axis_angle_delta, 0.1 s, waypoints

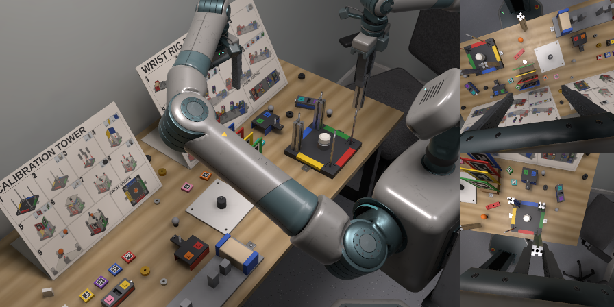R 438 -273 278, 1 0 -100, 15 -99 0, 25. L 648 98 311, 0 0 -100, 0 100 0, 128. Base. Camera -248 848 1275, 53 -46 -71, -68 -73 -3

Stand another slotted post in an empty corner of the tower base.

right position: -0.1 0.1 -0.9; rotation: -0.44 0.90 0.04 0.5; gripper: 0.1
left position: 0.0 0.1 0.0; rotation: -0.67 -0.74 0.04 0.1
base: 0.1 0.0 0.0
